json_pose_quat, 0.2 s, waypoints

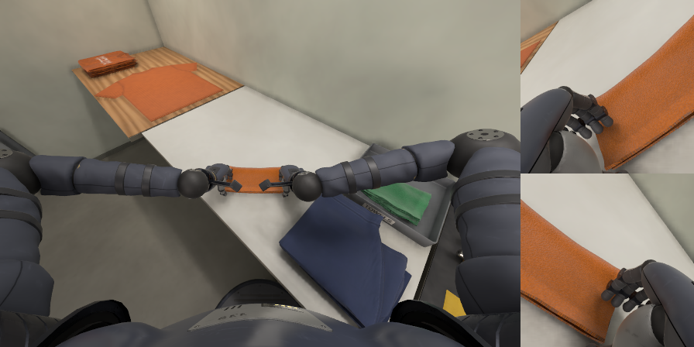R 489 -86 30, 11 5 -99, 99 4 11, 52, tips 15 13 125, 21 80 125, 4 80 125, -13 81 122, -27 83 109. L 493 124 31, 11 -6 -99, -98 14 -11, 52, tips 15 -13 125, 21 -81 125, 4 -80 125, -13 -81 122, -28 -83 109. Base. Head 0 52. Camera 125 0 563, 62 0 -78, 0 -100 0
{"right": {"position": [0.489, -0.086, 0.030], "rotation": [0.022, 0.691, 0.720, 0.058], "gripper": 0.052, "thumb": [0.015, 0.013, 0.125], "index": [0.021, 0.080, 0.125], "middle": [0.004, 0.080, 0.125], "ring": [-0.013, 0.081, 0.122], "little": [-0.027, 0.083, 0.109]}, "left": {"position": [0.493, 0.124, 0.031], "rotation": [0.019, -0.652, 0.756, -0.058], "gripper": 0.052, "thumb": [0.015, -0.013, 0.125], "index": [0.021, -0.081, 0.125], "middle": [0.004, -0.080, 0.125], "ring": [-0.013, -0.081, 0.122], "little": [-0.028, -0.083, 0.109]}, "base": [0.000, 0.000, 0.000], "head": [0.000, 0.901]}

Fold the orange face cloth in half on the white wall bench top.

{"right": {"position": [0.490, -0.085, 0.018], "rotation": [0.022, 0.692, 0.719, 0.058], "index": [0.021, 0.079, 0.125]}, "left": {"position": [0.493, 0.124, 0.019], "rotation": [0.024, -0.652, 0.755, -0.064], "middle": [0.004, -0.081, 0.125]}, "base": [0.000, 0.000, 0.001], "head": [-0.014, 0.900]}
